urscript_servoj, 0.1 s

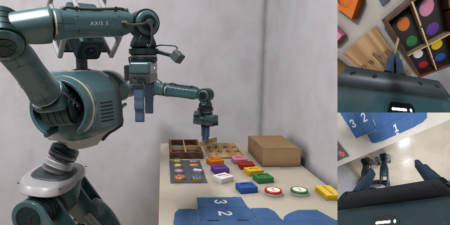R joints 7 126 18 118 134 -93 32, 306 -327 1113, 0 0 -100, 0 -100 0, 110. L joints 86 73 -91 96 88 -85 -106, 442 423 865, 1 0 -100, -78 62 0, 3. Torso joints 329. Base. Camera 463 -1136 1246, -12 98 -16, 99 12 -1
servoj([0.1204, 2.2059, 0.3141, 2.0548, 2.3321, -1.6165, 0.5661]) # right
rq_move(0) # right
servoj([1.5053, 1.2801, -1.5884, 1.6753, 1.5412, -1.4883, -1.8429]) # left
rq_move(248) # left
set_torso([0.329])
set_base([0.000, 0.000, 0.0000])

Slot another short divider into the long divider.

servoj([0.1212, 2.2058, 0.3138, 2.0549, 2.3317, -1.6165, 0.5660]) # right
servoj([1.4847, 1.3982, -1.5782, 1.8783, 1.5324, -1.4888, -2.0792]) # left
rq_move(255) # left
set_base([0.000, 0.000, 0.0001])
